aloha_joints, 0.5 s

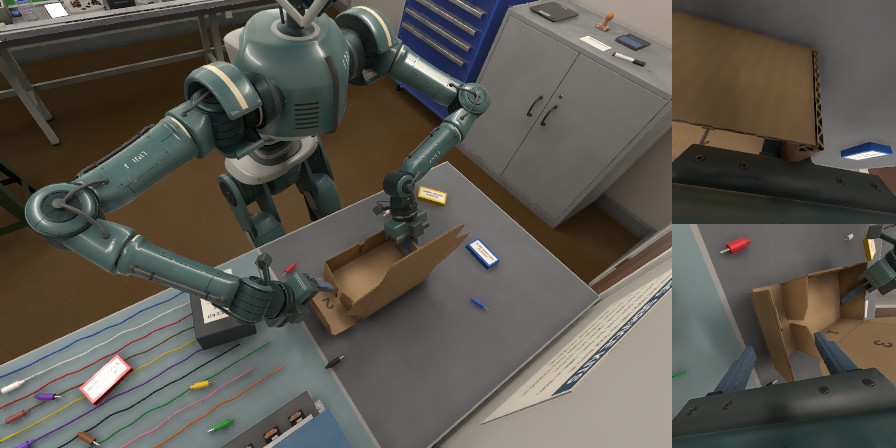R joints 88 85 -110 115 118 -47 24, 374 -280 91, 14 61 -78, 18 76 63, 82. L joints 77 23 -108 110 34 -70 91, 454 20 26, 55 -13 -83, 23 97 0, 9. Torso joints 391. Base. Camera 588 -535 813, -35 49 -79, 74 67 9
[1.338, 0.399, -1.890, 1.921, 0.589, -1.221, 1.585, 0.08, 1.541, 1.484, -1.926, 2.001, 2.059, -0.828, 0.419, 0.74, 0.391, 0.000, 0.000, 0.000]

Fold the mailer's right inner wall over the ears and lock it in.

[1.335, 0.397, -1.892, 1.921, 0.576, -1.224, 1.593, 0.06, 1.395, 1.385, -1.960, 1.917, 2.237, -0.653, 0.192, 0.74, 0.391, 0.000, 0.000, 0.000]
